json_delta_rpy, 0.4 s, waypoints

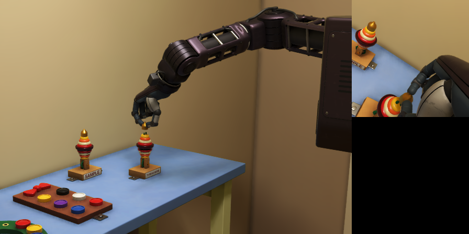R 579 -71 117, 1 5 -100, 98 -20 0, 5, tips 15 26 91, 15 49 92, 5 38 53, -8 35 48, -18 34 44. Camera -171 938 424, 54 -82 -22, -83 -55 2

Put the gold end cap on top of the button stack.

{"arm": {"position": {"x": 0.0, "y": 0.0, "z": -8.0}, "rotation": {"roll": 0.6, "pitch": -0.2, "yaw": -0.1}, "grip": 0.00, "thumb": {"thumb_x": 0.4, "thumb_y": 5.4, "thumb_z": -2.1}, "index": {"index_x": 0.9, "index_y": -5.3, "index_z": -2.8}, "middle": {"middle_x": 0.0, "middle_y": -0.5, "middle_z": 0.6}, "ring": {"ring_x": -0.1, "ring_y": -0.4, "ring_z": 0.2}, "little": {"little_x": 0.3, "little_y": -0.5, "little_z": 0.6}}}
